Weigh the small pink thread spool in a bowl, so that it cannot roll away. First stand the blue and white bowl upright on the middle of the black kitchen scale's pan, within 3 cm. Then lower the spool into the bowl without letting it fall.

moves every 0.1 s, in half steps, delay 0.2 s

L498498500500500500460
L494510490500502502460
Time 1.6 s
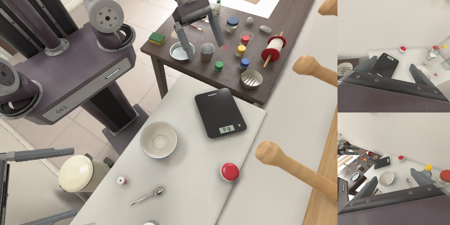C564 R442594255578557525524510403110e377516286 L522609354537559428415491449110e466515389

R498498500 L489528472500506504460
L479546453500508506460
L472558439500510510476
R500500500 L464566431500512512500
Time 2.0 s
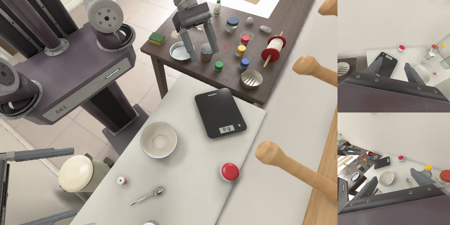C564 R442594255578557525524510403110e377516286 L520613350534559427413490451065e469516389

L460568429500514512500
L458568431500514510500
L456566433498512510500
L452564432498512510500
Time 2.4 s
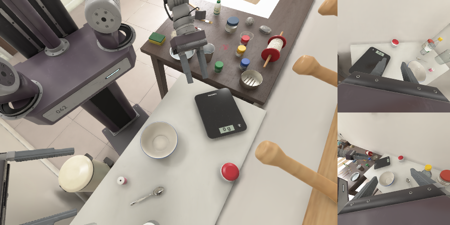C564 R442594255578557525524510403110e377515286 L514625337524561425411483458050e481522386

L448562434500512512500
L446560434500514512500
L444560436500514510500
L448552444500512508500
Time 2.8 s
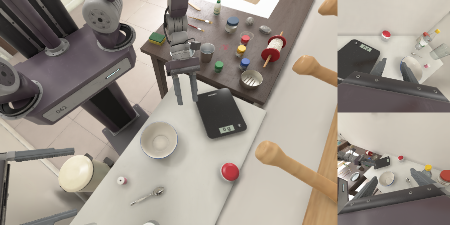C564 R442594255578557525524510403110e377515286 L505639323512562422409475466050e495534376

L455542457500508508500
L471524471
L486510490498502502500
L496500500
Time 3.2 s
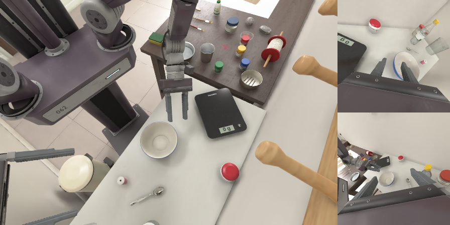C564 R442594255578557525524510403110e377515286 L494651310500562422409469475050e501545363

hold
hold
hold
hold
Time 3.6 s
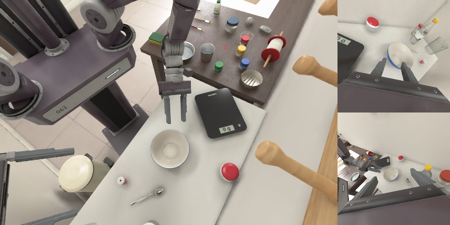C564 R442594255578557525524510403110e377516286 L493652309500561421409468475050e502547361

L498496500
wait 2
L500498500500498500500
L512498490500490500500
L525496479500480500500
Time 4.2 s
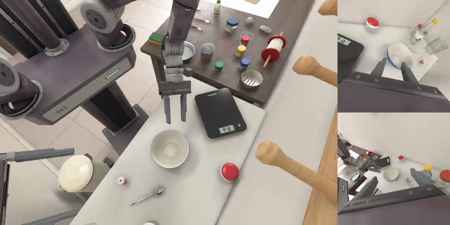C564 R442594255578557525524510403110e377516286 L493651309500561421408468475050e501547361

L533496475500474500500
L531496475500474500500
L518496485500482498500
hold
